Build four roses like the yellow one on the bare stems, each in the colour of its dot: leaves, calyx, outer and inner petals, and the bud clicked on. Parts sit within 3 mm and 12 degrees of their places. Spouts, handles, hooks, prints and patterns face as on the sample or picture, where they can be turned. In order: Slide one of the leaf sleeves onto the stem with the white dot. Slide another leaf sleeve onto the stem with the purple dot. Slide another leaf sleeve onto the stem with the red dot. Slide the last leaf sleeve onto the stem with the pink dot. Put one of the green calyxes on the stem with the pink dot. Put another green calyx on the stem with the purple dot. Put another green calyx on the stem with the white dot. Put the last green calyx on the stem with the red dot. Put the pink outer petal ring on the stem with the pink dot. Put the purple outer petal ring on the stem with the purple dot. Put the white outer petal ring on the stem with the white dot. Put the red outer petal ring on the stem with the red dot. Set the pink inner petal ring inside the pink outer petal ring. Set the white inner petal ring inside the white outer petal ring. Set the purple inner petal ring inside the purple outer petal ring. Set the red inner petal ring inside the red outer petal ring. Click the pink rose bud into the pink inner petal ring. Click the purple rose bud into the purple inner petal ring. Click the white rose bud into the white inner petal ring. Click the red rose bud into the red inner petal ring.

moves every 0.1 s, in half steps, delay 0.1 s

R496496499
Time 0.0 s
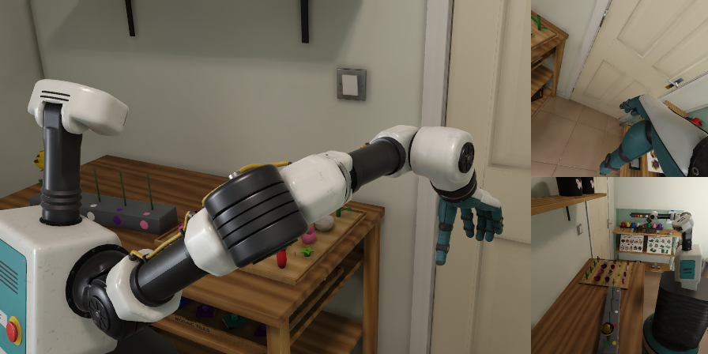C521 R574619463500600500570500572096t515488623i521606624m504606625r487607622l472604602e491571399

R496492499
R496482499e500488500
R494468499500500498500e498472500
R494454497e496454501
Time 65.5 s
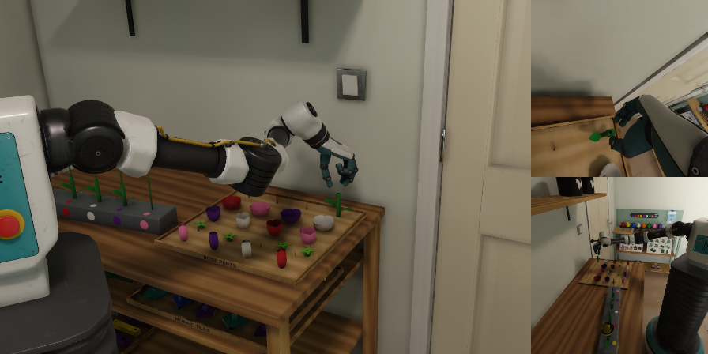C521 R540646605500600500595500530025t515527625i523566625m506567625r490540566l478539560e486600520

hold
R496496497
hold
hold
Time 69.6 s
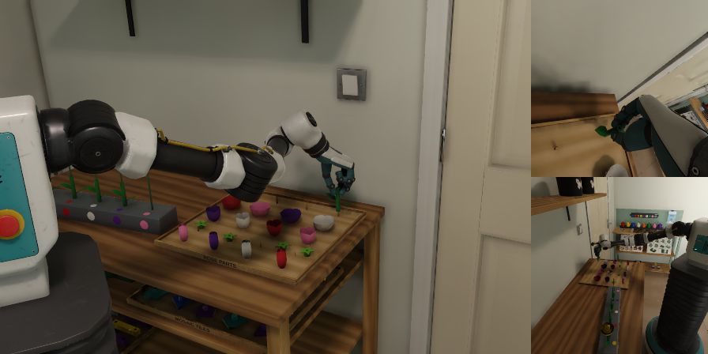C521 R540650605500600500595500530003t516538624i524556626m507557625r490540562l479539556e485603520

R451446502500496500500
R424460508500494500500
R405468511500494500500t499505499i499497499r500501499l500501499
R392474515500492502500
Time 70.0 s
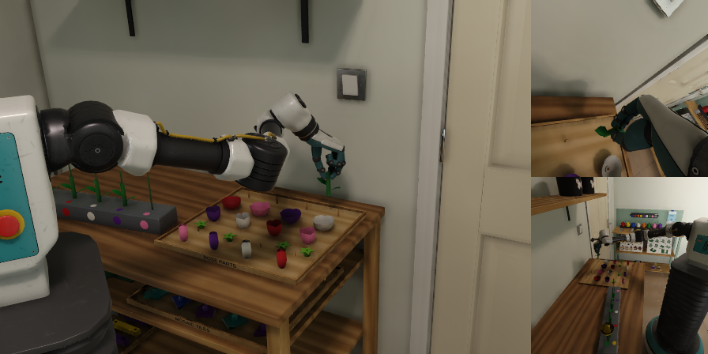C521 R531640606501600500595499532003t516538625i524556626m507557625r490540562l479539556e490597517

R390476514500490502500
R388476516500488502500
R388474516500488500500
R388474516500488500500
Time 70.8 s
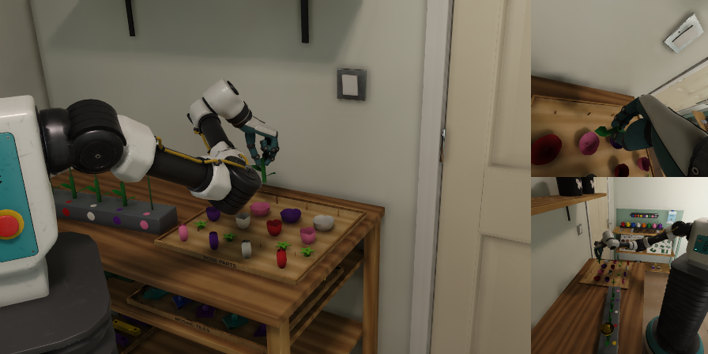C521 R487630613500600500589500546004t515538625i524556626m507557625r490541561l478540555e473613526

R388476516500486500500
R390476516500486500500
R392474517500488500500
R390474514500488500500
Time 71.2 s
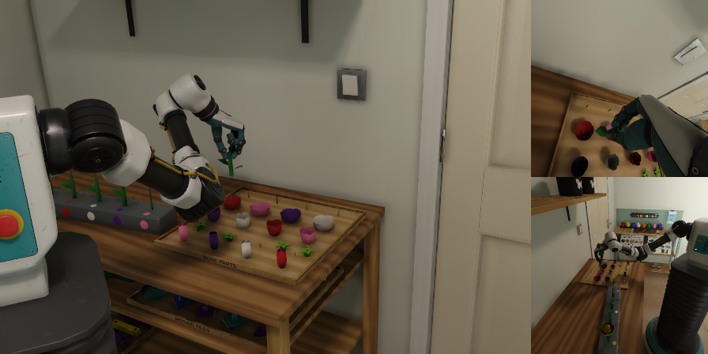C521 R465626616500600500584500555004t515538625i524556626m507557625r490541561l478540555e452621535

R390474514500486500500
R390474514500486500500
R390474516500488500500
R392476517500488500500
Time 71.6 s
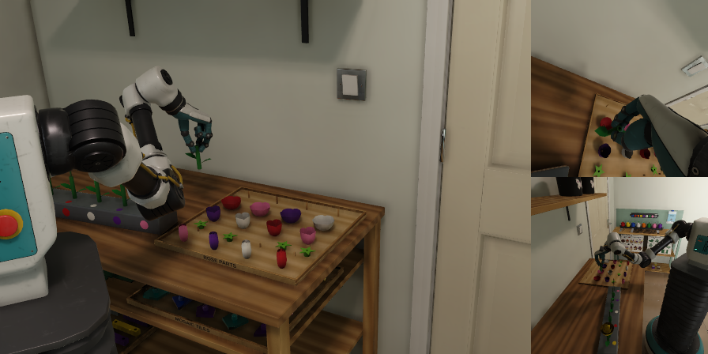C521 R443621620500600500578500562004t515538625i524556626m507557625r490541561l478540555e430622541

R390476516500488500500
R390474514500490500500
R392474515500490500500
R400478514500492500500
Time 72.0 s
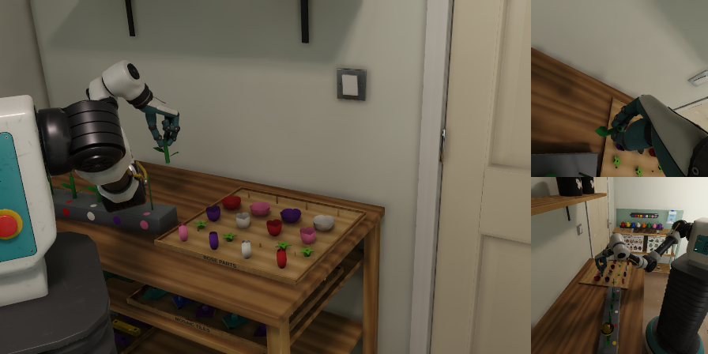C521 R421617623500600500573500568004t515538625i524556626m507557625r490541561l478540555e410618544

R409482511502494500500
R434488507502496502500
R459492503
R482496501
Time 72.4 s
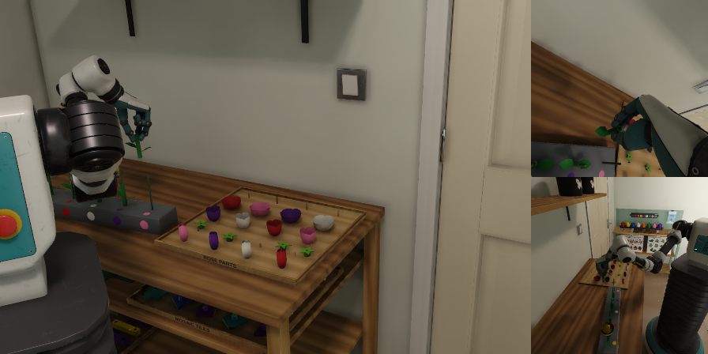C521 R403614626500600500570500572004t515538625i524556626m507557625r490541561l478540555e397612544

hold
hold
Rt500506498m499498500
hold
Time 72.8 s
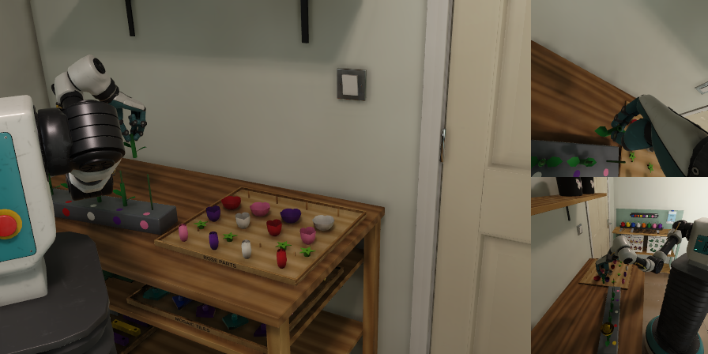C521 R401614627500600500570500572004t515538625i524556626m507557625r490541561l478540555e395611544

hold
hold
R500496498
hold
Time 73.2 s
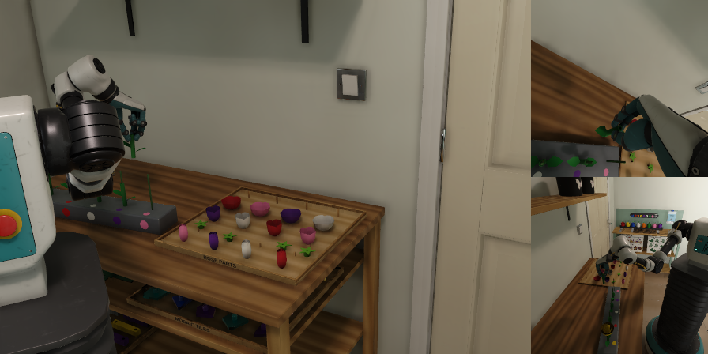C521 R401614627499600500570500572003t515538625i524556626m506557626r490541561l478540555e395611544

R500496498
hold
R499498496500500498500
hold
B500503496
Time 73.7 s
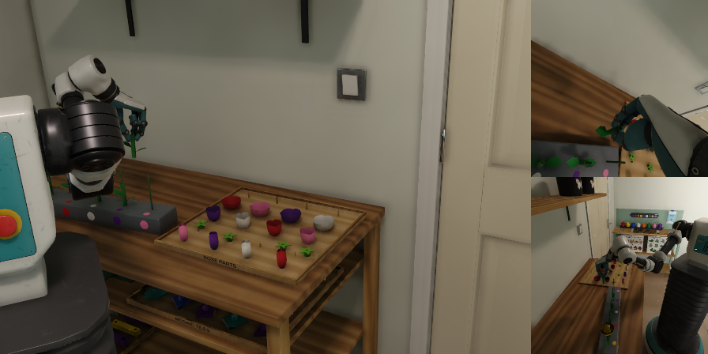C521 R401614627500600500570500572003t515538625i524556626m506557626r490541561l478540555e395611544

B500511485
B500522468
R493492495 B501534452
Ri499496499m500496499 B502543440
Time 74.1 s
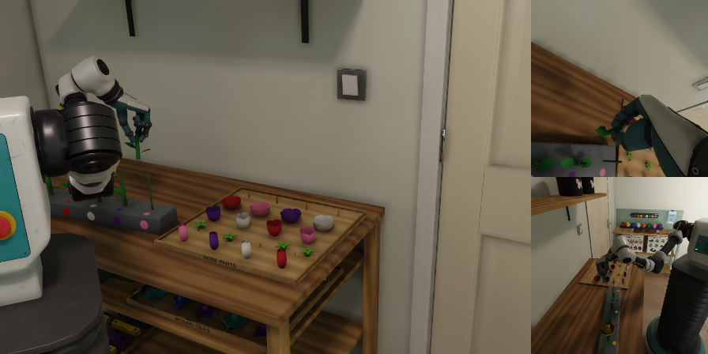C521 R405614625500600500573500568003t515538625i524556626m506557626r490541561l478540555e394611542

B503547434
B503549431
B503548432
B502542439
